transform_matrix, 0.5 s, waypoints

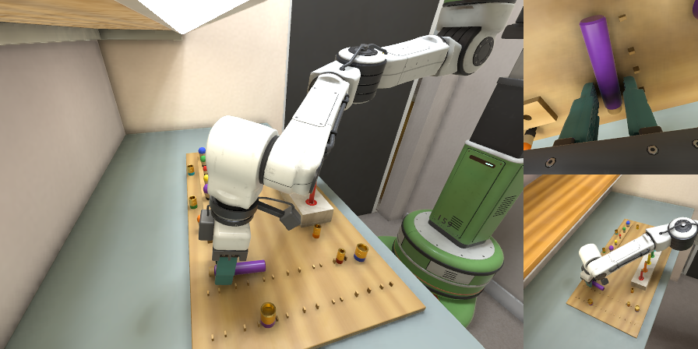R 1015 257 947, 17 -2 -99, 15 99 0, 30. Camera 1030 531 1293, -24 -83 -51, -96 28 1
matrix: -0.975 0.145 0.166 1.015 0.143 0.989 -0.024 0.257 -0.168 0.000 -0.986 0.947; gripper: 0.030

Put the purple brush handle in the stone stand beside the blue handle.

matrix: -0.973 0.151 0.174 1.015 0.149 0.988 -0.029 0.257 -0.177 -0.003 -0.984 0.947; gripper: 0.000
